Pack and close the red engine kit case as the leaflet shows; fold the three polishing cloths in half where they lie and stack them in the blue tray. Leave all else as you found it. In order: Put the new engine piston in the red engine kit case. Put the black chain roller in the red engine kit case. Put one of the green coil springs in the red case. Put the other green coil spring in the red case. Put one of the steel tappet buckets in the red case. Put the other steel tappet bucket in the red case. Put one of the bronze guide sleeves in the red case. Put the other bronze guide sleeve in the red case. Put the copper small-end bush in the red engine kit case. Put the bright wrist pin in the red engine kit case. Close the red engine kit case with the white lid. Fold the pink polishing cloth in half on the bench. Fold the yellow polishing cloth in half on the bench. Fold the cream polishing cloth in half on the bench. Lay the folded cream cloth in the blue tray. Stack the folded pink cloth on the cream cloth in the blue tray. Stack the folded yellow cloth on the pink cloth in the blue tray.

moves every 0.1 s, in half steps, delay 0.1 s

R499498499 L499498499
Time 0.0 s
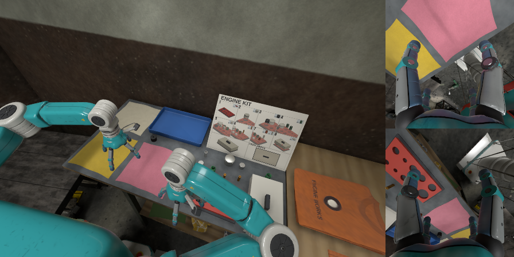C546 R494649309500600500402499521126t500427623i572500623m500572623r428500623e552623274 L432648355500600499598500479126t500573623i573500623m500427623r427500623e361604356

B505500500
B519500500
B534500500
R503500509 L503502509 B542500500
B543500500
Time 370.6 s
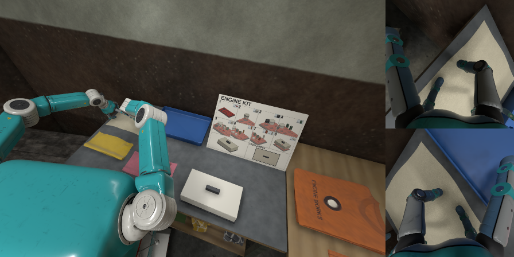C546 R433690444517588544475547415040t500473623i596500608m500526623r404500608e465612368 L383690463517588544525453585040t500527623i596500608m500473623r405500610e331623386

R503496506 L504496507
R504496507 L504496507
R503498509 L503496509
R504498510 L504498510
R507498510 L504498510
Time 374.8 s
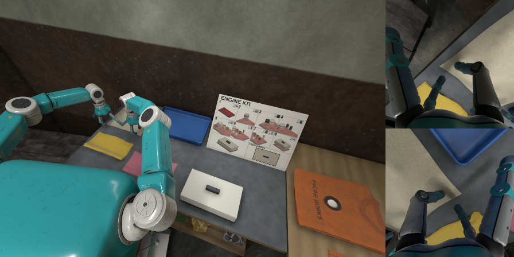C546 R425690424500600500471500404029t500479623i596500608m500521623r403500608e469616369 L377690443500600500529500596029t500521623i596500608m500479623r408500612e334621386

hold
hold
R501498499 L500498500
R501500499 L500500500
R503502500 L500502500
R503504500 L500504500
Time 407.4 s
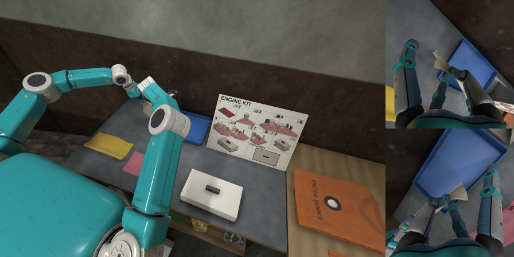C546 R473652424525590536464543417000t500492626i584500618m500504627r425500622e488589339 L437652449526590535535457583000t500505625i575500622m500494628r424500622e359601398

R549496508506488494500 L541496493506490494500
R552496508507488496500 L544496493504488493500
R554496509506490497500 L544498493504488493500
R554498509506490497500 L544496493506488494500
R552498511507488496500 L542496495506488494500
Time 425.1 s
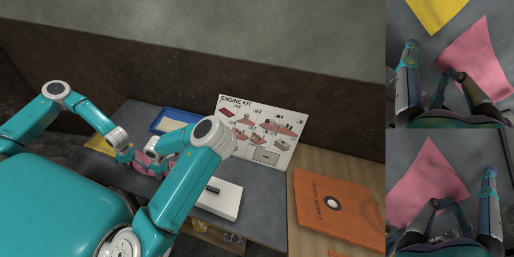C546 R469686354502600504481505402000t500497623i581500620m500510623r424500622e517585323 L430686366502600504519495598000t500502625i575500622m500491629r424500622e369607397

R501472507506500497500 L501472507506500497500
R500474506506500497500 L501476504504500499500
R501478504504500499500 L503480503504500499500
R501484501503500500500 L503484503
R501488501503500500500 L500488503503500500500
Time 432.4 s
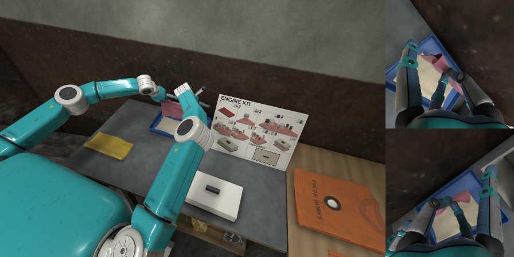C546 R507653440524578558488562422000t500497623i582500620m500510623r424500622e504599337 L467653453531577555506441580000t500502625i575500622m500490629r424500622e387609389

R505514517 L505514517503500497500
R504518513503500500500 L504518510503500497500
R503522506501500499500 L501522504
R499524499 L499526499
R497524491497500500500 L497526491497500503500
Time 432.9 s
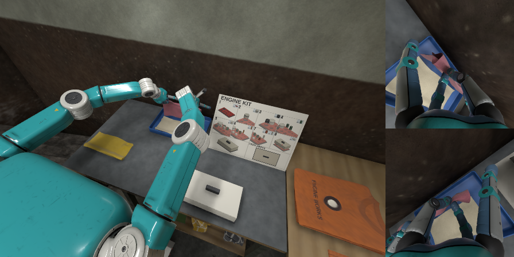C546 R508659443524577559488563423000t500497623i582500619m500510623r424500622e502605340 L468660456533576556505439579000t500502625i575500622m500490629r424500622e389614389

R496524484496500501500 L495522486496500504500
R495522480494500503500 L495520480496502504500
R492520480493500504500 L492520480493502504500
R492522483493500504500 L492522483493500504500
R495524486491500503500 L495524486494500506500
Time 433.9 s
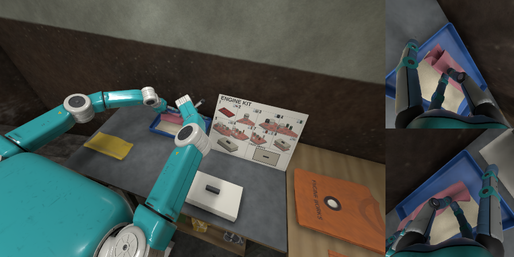C546 R505674435519586548485551415000t500497623i582500619m500510623r424500622e504609340 L465674449525585546512450586000t500502625i575500622m500490629r424500622e389619389

R492518477490500504500 L492518477491500508500
R492518477490500504500 L492518477491500508500
R490518476490500504500 L492518477491500508500
R490514476489500506500 L492516474490500510500
R492512474489500506500 L489512474491500511500
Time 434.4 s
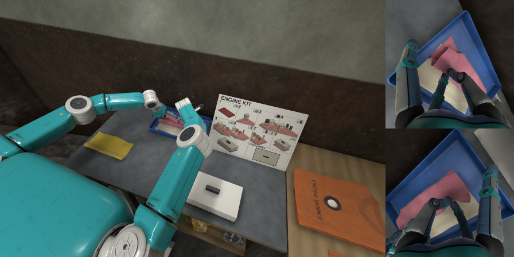C546 R502679429516591539483542411000t500497623i582500619m500510623r424500622e506610339 L463679442518591538516459590000t500502625i575500622m500490629r424500622e390620388

R490510476489500506500 L490510476490500513500
R490510476489500506500 L492510477490500513500
R492508480490500504500 L493508479493500510500
R493504484491500503500 L495506483494500508500
R494502489493500501500 L494502489
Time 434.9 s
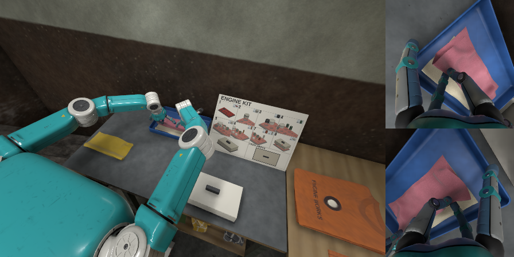C546 R500683423512595530481532407000t500497623i583500619m500510623r424500622e507610339 L461683437508595531519468593000t500502625i575500622m500490629r424500622e393622386

L499500493499500504500
R499498496
hold
hold
L499496499
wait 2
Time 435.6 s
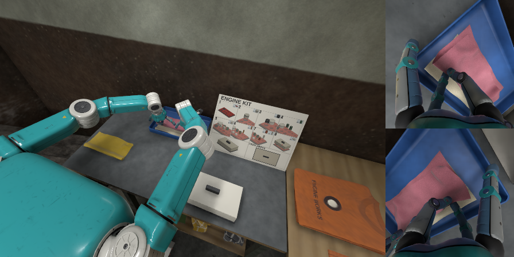C546 R500683423512595529481531407000t500497623i583500619m500510623r424500622e507611339 L460683436507595531520469593000t500502625i575500622m500490629r424500622e394622386

Rt500509494i504500498m500484491r498500499 Lt500488492i502500499m500525486r498500499
Rt500499497i507500495m500494495r491500495 Lt500500496i510500495m500511491r490500495
Rt500487500i511500492m500506499r485500491 Lt500514499i518500488m500495494r484500490
Rt500484500i508500494m500511500r486500491 Lt500517500i516500489m500486497r485500490
Rt500485501i506500495m500513501r489500492 Lt500519500i511500492m500486496r489500492
Rt500492501i505500496m500508502r492500493 Lt500509500i507500494m500490499r493500494
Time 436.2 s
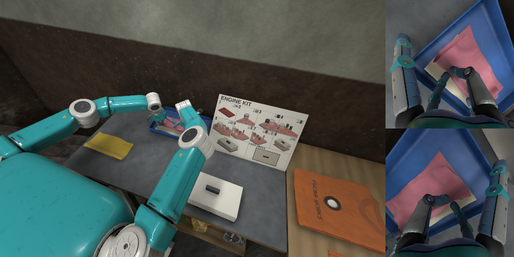C546 R500683423512595529481531407017t500484623i592500612m500515622r411500614e507611339 L460683436507595531520469593016t500515624i591500613m500486624r410500613e394622386

Rm500504501r494500495 Lm500497499r495500496
hold
Lt500499500i503500497
Rt500501500 Li503500497
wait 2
R499494499 L499494499
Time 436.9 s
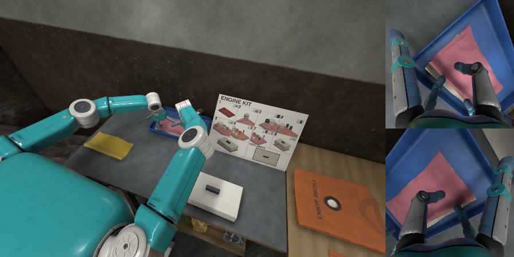C546 R500683423512595529481531407027t500480623i595500609m500521623r403500608e507611339 L460683436507595531520469593027t500520623i593500611m500480623r403500608e394622386

R500490500 L499490499501500499500
R501486501503500500500 L500486500
R500484503504500499500 L500484503504500499500
R503482506506500497500 L503482506506500497500
R504482510510500496500 L504480510510500496500
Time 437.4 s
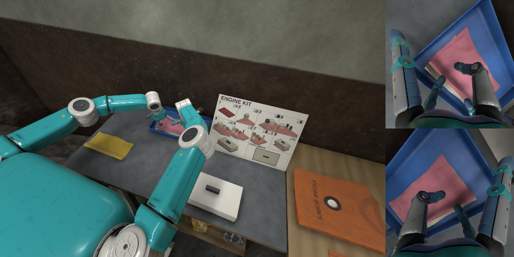C546 R500680424513594531481533407027t500480623i595500609m500521623r403500608e507609338 L461680437508594533520466592027t500520623i593500612m500480623r403500608e393620386

R505484514514500495500 L504484513514500495500
R507486516516500493500 L505486514516500493500
R505488514514500495500 L504488516514500495500
R506492511510500496500 L506492511511500497500
R503496506509500497500 L504496507507500499500
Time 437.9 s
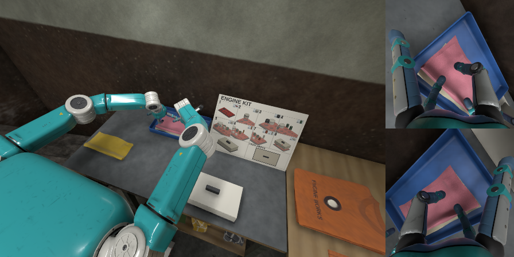C546 R502678428517589542483545412027t500480623i595500609m500521623r403500608e508607338 L462678442512589544518454587027t500520623i593500612m500480623r403500608e391618387

hold
hold
hold
R500498500 L499498499
R501498501 L499500501501500499500
R501502504 L499502504503500497500
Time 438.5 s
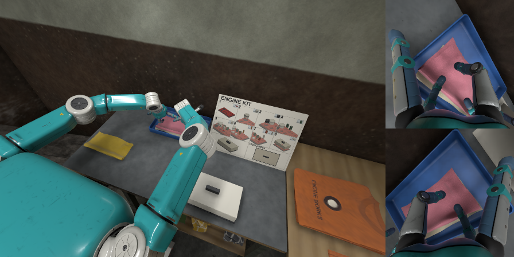C546 R502678429517588544484547413027t500480623i595500609m500521623r403500608e508607338 L463678442513588546517453586027t500520623i593500612m500480623r403500608e391619387

R501506507501500499500 L500504508503500497500
R503510511504498499500 L501508513504500496500
R504512516 L501512516506500497500
R504516518506498500500 L501514521507500496500
R505520523 L501516524509500494500
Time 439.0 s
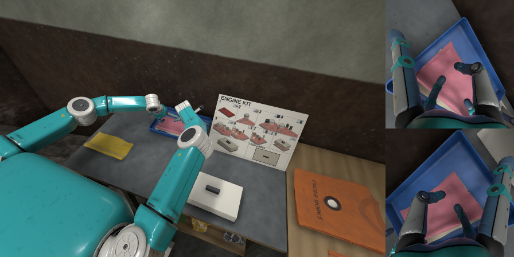C546 R504682433517586547485550415027t500480623i595500609m500521623r403500608e506612339 L463682447516585550515448584027t500520623i593500612m500480623r403500608e392622387

R507520521506500500500 L500518525509500494500
R505520520507500499500 L501518524509500494500
R504518516 L500518517
R503518509 L500516511503500497500
R501514504 L501514504
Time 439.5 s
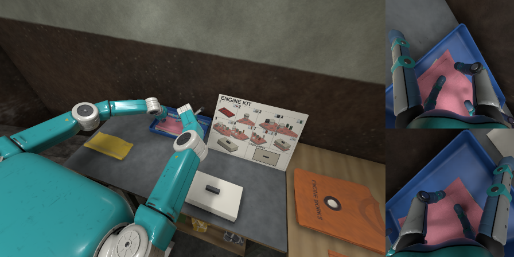C546 R505688438517585550485552416027t500480623i595500609m500521623r403500608e502620342 L463687453519582554513443581027t500520623i593500612m500480623r403500608e394627385

R501508501 L501510501
R500504500 L500504500
R500502500 L500500500
hold
hold
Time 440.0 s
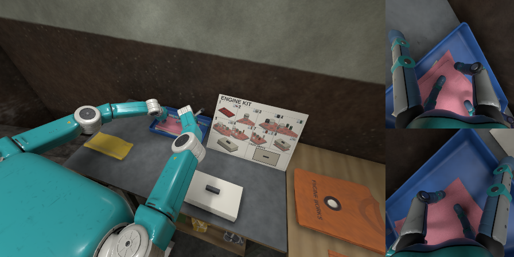C546 R505690438517585550485552416027t500480623i595500609m500520623r403500608e501622342 L464689453519582554513443581027t500520623i593500612m500480623r403500608e395630384

R500498500
R501498501501500499500 L499498501501500499500
R501496504504500499500 L500498506504500499500
R504496507 L500498506m500499501
R507496507504500499500 L501496507504500499500
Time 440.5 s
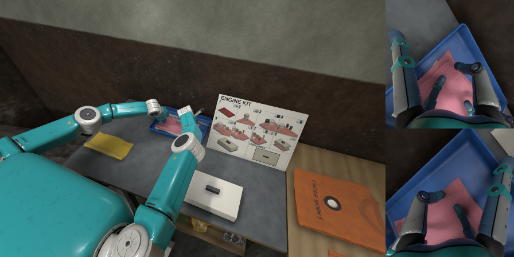C546 R506689440518584551486554417027t500480623i595500609m500520623r403500608e500623342 L464689454519581556513442580027t500520623i593500612m500480623r403500608e396630384

R504498507 L501496507504500499500m500499501
R504496507504500499500 L500498506504500499500
R503498506 L500498506504500499500
R504498504503500497500 L500498506
R501498504 L500498503
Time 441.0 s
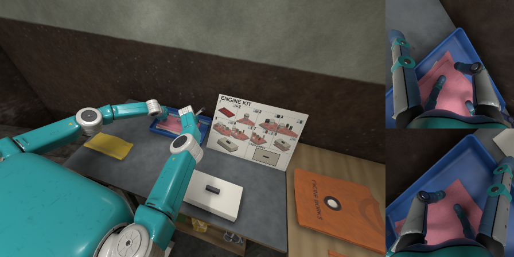C546 R507689442519582554486556419026t500480623i595500609m500520623r403500608e499625343 L464689456520579558512439578027t500520623i593500612m500480623r403500608e397631382

R501494501 L500494500501500499500
R499492499 L499490499
R499484496 L499484499
R499476496 L499476496
R497466491 L496468490
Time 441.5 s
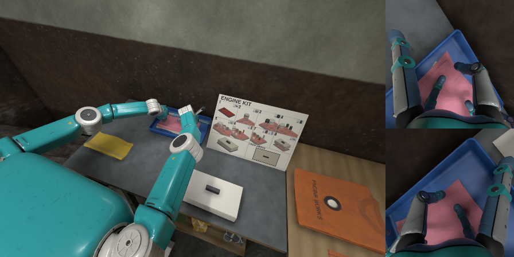C546 R507687442519582554487557419027t500480623i595500609m500520623r403500608e499623343 L464686456521578559512438578027t500520623i593500612m500480624r403500608e395629384

R493464487 L493464487
R493464482 L492466483
R492468477 L492468477
R490474479 L492476477
R492482483 L493482482
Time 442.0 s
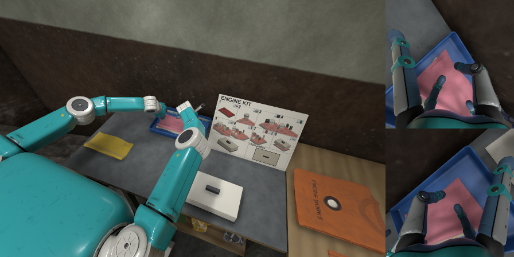C546 R505679437519582554487557419027t500480623i595500609m500520623r403500608e505612340 L462678452521578559512438578027t500520623i593500612m500480624r403500608e388620390

R497490489 L496490490
hold
R499496499
hold
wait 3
Re511512497
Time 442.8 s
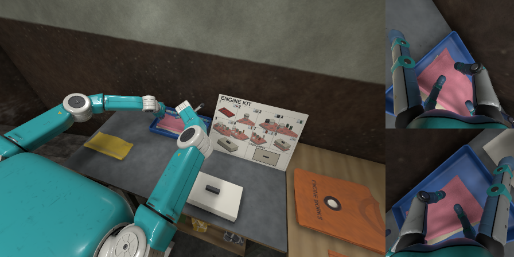C546 R505678436519582554487557419027t500480623i595500609m500520623r403500608e506610339 L462678451521578559512438578027t500520623i593500612m500480624r403500608e387619390

R500498497e517524495 Le500502500
Re520532495
Re518534493
R499498499e514534495
Re511538497
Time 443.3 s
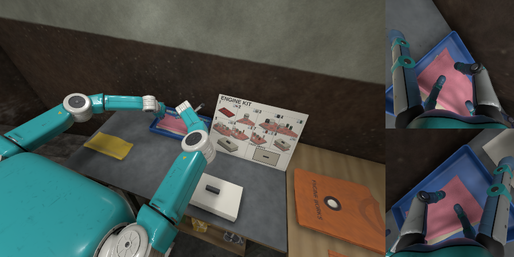C546 R505678436519582554487557419027t500480623i595500609m500520623r403500608e510618338 L462678451521578559512438578027t500520623i593500612m500480624r403500608e387619390

Rt500502500m500498500e510532493 Lt500498500m500502500
R499496496t500504498m500495498r501500501 L499496496t500496498i503500497m500506497r501500501
R494496494499500501500t500501500m500498500r501500500 L494496494499500501500t500498500m500502500r500500501
R489494491 L489494491
R483492488496500501500t500499501 L485492487496500501500m500499501
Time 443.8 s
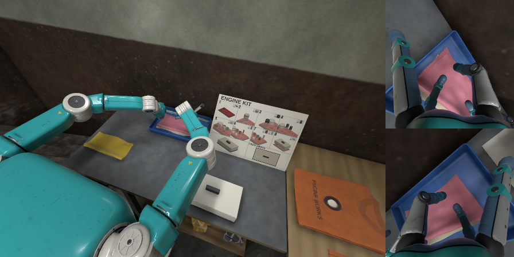C546 R504678436519582554486556419022t500482623i595500609m500518623r405500609e512621337 L461677450520579558513439578021t500518623i592500612m500483623r403500608e386618391

R476490481494500500500r499500499 L475490483493500501500i506500495
R466488477493500501500r500500501 L469490477490500501500r499500499
R459488470491500503500 L461488471487500504500i503500497
R449486465489500506500r500500501 L454486464486500505500i502500498
R444482460487500504500 L447484460483500505500
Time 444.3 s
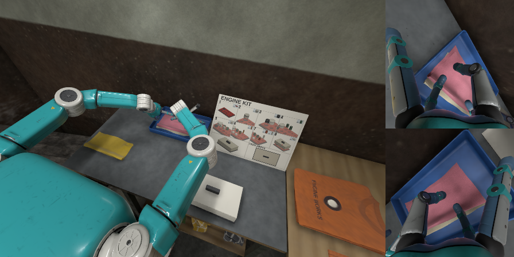C546 R496676430517586548486551415024t500482623i595500609m500518623r404500609e512618336 L454676444518584552514446583023t500518623i595500610m500482623r405500610e376612395

R438480457486500503500 L441484457483500505500i503500497e446464514
R434482455484500504500r499500499 L437484455480500505500e442468512
R431484453484500507500 L434484453480500505500
R430488454484500507500 L431488455480500505500
R427488457484500504500 L430490457482500507500
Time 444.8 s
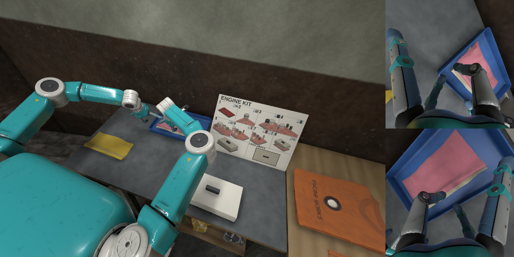C546 R479672418513592536483538409024t500482623i595500609m500518623r405500610e510613337 L437672432514592537516461591023t500518623i594500610m500482623r405500610e359604399

R426494458486500503500 L428496458484500507500
R426498458487500504500 L427500460487500504500
R426502461489500506500 L427504462489500503500
R425504464490500504500 L427504462489500506500
R425504464490500504500 L425506464489500506500
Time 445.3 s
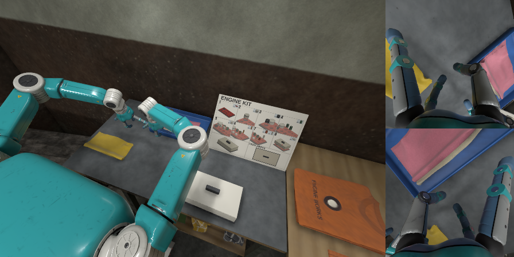C546 R459672407510596525482526405024t500482623i595500609m500518623r405500610e502612341 L417672421510596525518474595023t500518623i594500610m500482623r405500610e341602399

R423506464490500504500 L425508464489500506500
R423506464490500504500 L425508464490500504500
R424506465489500506500 L427506465490500504500e439490484
R425506464489500506500 L427506465489500506500
R425506464490500504500 L427504465489500506500
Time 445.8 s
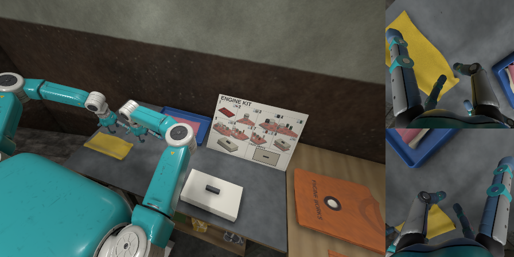C546 R438675397506599515481516403024t500482623i595500609m500518623r405500610e491614345 L397675412506599515519484597023t500518623i594500610m500482623r405500610e324600395

R424506465489498503500 L424506465489500503500
R423506464487498504500 L425506464489500503500
R425508464490500504500 L428510464489500506500
R433510465491500506500 L434512467489500506500
R442520470493500504500 L444520471
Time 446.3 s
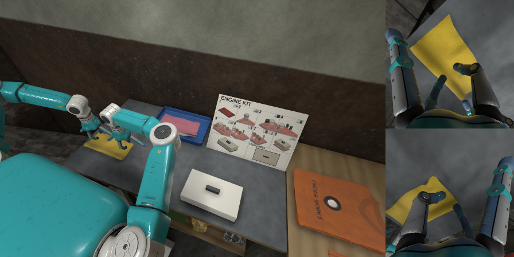C546 R418677387502600505481506402024t500482623i595500609m500518623r405500610e478616347 L377678402502600505519495598023t500518623i594500610m500482623r405500610e307601388

R454530473496500501500 L455530474
R468534478 L468534478499500501500
R478534483 L478532483
R485528487 L485526487
R489518491 L489518491
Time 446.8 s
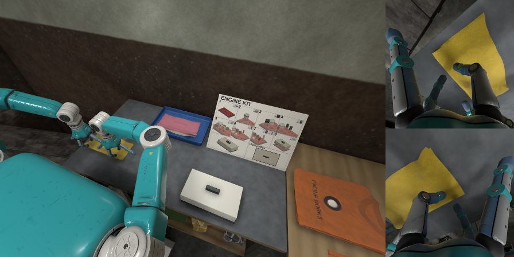C546 R408686381501600502481502402024t500482623i595500609m500518623r405500610e471621347 L368686396501600502519498598023t500518623i594500610m500482623r405500610e301604385

R493510493e497518500 L493510493
R496504496e501520499 L496504496
R497502497
R499498499
hold
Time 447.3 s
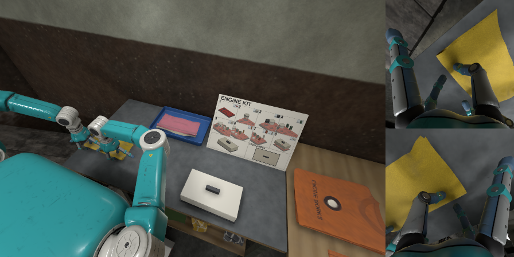C546 R406689380501600502481503402024t500482623i595500609m500518623r405500610e471624347 L366688395501600502519498598023t500518623i594500610m500482623r405500610e301605385

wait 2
R499500499 L500500500
R499502499 L500502500
R499504499 L500504500
R499506499e501518499 L500504500
R497508497e499524499 L499506501
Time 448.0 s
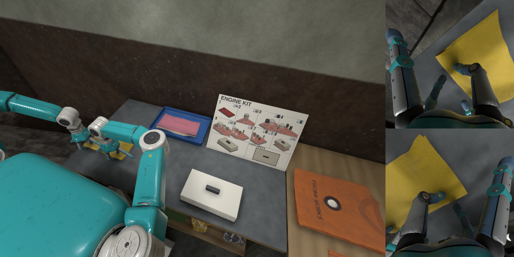C546 R406690380501600503481503402024t500482623i595500609m500518623r405500610e471626347 L366690396501600502519498598023t500518623i594500610m500482623r405500610e301605386

R499508496e497520500 L499508501
R497506497e499514499 L497506500
R497506497 L499504499
R499504499 L500502500
R500504497 L500504500
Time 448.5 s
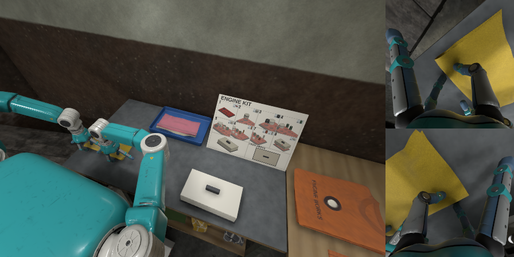C546 R406692380501600503481503402024t500482623i595500609m500518623r405500610e470630347 L366692396501600502519498598023t500518623i594500610m500482623r405500610e301606386

R500502497
L500500497
R500500500 L500500497
hold
R499500499
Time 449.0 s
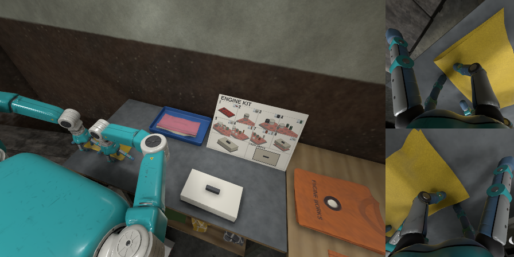C546 R406693380501600503481503402023t500482623i595500609m500518623r405500610e470630347 L366692396501600502519497598023t500518623i594500610m500482623r405500610e302607386

hold
L499500499
hold
Lt500501500
hold
Rt500504500m500496500 Lt500496500i502500498m500504500
R500500500t500505500m500495500 L500498503497500500500t500495500m500505500
R501500504t500505500m500495500e497512500 L500498506496500501500t500495500m500505500
R501500504t500506500m500494500e499518499 L500500506t500495500m500506500
R501500504t500505500m500494500e499518499 L500498506499500501500t500495500m500505500
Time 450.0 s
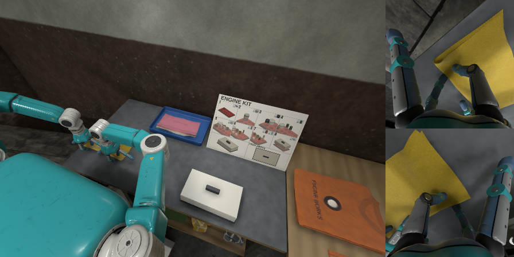C546 R406693381501600503481503402014t500486623i595500609m500514623r405500610e470632347 L366692397501600501519499598014t500514623i594500611m500486623r405500610e302607387

Rt500505500m500494500 L500498506t500495500m500506500e506492503
Rt500506500m500494500 L501498504t500495500m500506500
R500500497t500506499m500494499 L501498504t500495500m500506499
Rm500493500 L499498504t500495500m500507500
Rt500500499m500491501 L500498503t500495500m500509501
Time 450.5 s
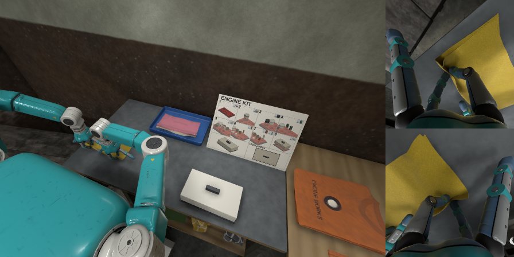C546 R406693381501600503481503402002t500493624i595500609m500508624r405500610e470632346 L367692398500600500519500598002t500507624i594500611m500491625r405500610e303606387

Lt500494499m500508500
Rt500508497m500491494r499500499 Lm500504497
Rt500514493i498500502m500487488r502500501 Lt500489494i502500498m500514494r499500499
Rt500518491i495500504m500483484r505500504 Lt500484491i499500501m500521489r502500502
Ri493500506r506500505 L499504504503500500500t500483490i496500503m500527486r505500504
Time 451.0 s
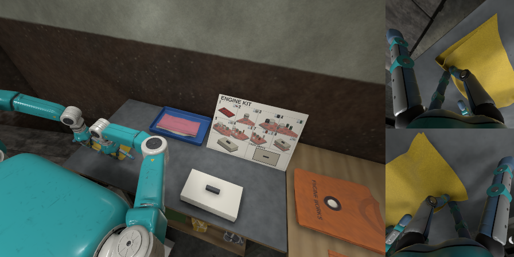C546 R406692381501600503481503402000t500493624i595500610m500506625r407500612e470632346 L367692398500600500519500598000t500507625i594500611m500493628r405500610e303606387

R501500501i494500505m500479486r505500504 L500504506504500499500i494500504r507500505
R503494503i495500504r503500502 L503500506504498499500i494500504r506500505
R507488504500500497500i496500503 L504496507504498499500i494500504m500525486r506500504
R508482506503500497500i497500502r502500501 L508490509506500497500i494500504r506500504
R510480507504500499500i498500502r503500502 L511482509507500499500i494500503
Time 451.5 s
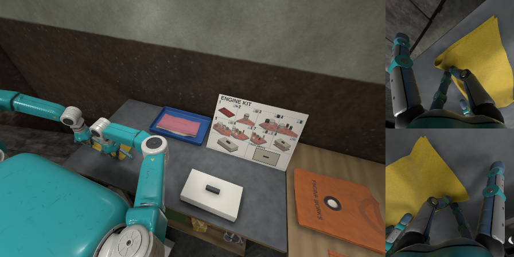C546 R407691382502600503481503402000t500495623i587500616m500508625r414500617e471631347 L368691399501600502519497598000t500507626i586500616m500495627r413500616e303605387

R510478507506500497500r504500502 L511478509507500499500i494500503r505500503
R511476509507500496500r504500502 L511476509507500496500i494500503r504500502
R511476509509500497500 L511476509507500496500i495500503
R511476509507500499500r503500502 L511476509507500499500i496500502r503500501
R511476509506500497500r504500502 L511478509507500499500r503500501
